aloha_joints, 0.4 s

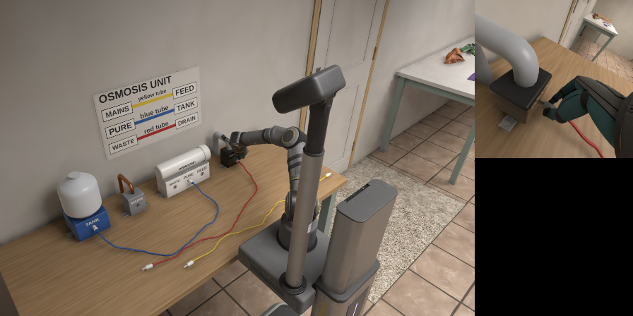R joints 47 60 51 80 92 -57 -49, 611 -198 50, 38 15 -91, 1 -99 -15, 3, tips 13 29 104, 13 50 106, 6 38 53. Torso joints 556. Base. Camera -493 802 1074, 61 -56 -56, -66 -75 2
[0.819, 1.039, 0.889, 1.396, 1.608, -0.989, -0.859, 0.04, 0.013, 0.029, 0.104, 0.013, 0.050, 0.106, 0.006, 0.038, 0.053, 0.556, 0.000, 0.000, 0.000]

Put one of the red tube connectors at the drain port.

[0.801, 1.058, 0.886, 1.356, 1.611, -0.994, -0.876, 0.00, 0.017, 0.058, 0.090, 0.019, 0.021, 0.091, 0.006, 0.038, 0.053, 0.556, 0.000, 0.000, 0.000]
